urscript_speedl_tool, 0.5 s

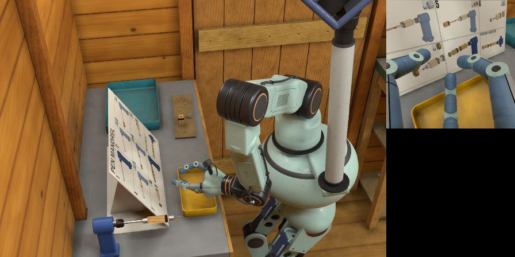R -65 1104 1111, -88 21 43, 48 37 79, 36, tips 0 -40 147, 16 10 146, -17 10 146. Base. Camera 1219, -2 63 78, 100 3 0

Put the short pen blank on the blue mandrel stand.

speedl(in_tool([0.106, 0.224, 0.157, -0.98, -0.07, -0.01]), a=5)
rq_move(191)
set_thumb([0.000, 0.000, 0.000])
set_index([0.000, 0.000, 0.000])
set_middle([0.000, 0.000, 0.000])
set_base([0.000, 0.000, 0.000])
